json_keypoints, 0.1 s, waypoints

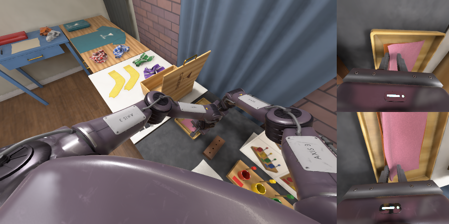R 649 -189 34, 15 21 -97, 56 78 26, 22. L 502 -83 32, 27 13 -96, 56 78 26, 22. Base. Camera 126 15 752, 53 14 -84, 25 -97 0
{"right": {"points": [631.1, -214.4, 149.8, 637.3, -205.2, 28.4, 661.0, -172.2, 39.4]}, "left": {"points": [470.3, -98.5, 146.8, 514.0, -66.4, 37.7, 490.3, -99.3, 26.6]}, "base": [0.0, 0.0, 0.000]}

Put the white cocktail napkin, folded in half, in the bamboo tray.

{"right": {"points": [628.2, -218.3, 151.0, 634.6, -209.2, 29.7, 658.3, -176.3, 40.7]}, "left": {"points": [467.0, -101.8, 149.6, 510.8, -69.8, 40.5, 487.1, -102.7, 29.4]}, "base": [-0.2, 0.1, 0.000]}
